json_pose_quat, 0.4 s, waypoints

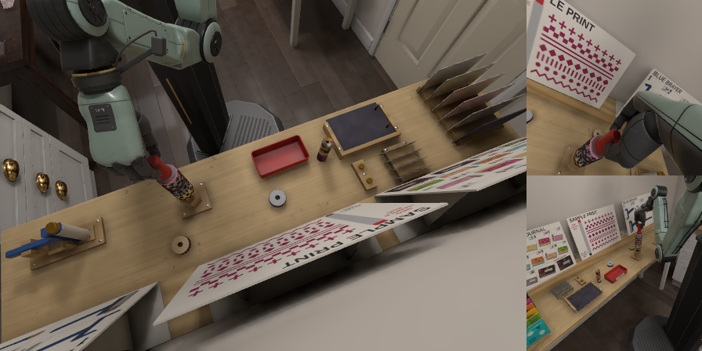R 82 -501 274, 0 0 -100, 31 -95 0, 11, tips 18 34 149, 21 75 151, 8 53 85, -13 49 76. Base. Camera 359 -653 740, -12 34 -93, 97 22 -4
{"arm": {"position": [0.082, -0.501, 0.274], "rotation": [0.002, 0.988, 0.158, 0.001], "gripper": 0.011, "thumb": [0.018, 0.034, 0.149], "index": [0.021, 0.075, 0.151], "middle": [0.008, 0.053, 0.085], "ring": [-0.013, 0.049, 0.076]}, "base": [0.000, 0.000, 0.000]}

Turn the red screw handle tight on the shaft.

{"arm": {"position": [0.082, -0.501, 0.275], "rotation": [0.002, 0.988, 0.157, 0.000], "gripper": 0.017, "thumb": [0.011, 0.031, 0.149], "index": [0.029, 0.078, 0.151], "middle": [0.008, 0.053, 0.084], "ring": [-0.013, 0.049, 0.075]}}
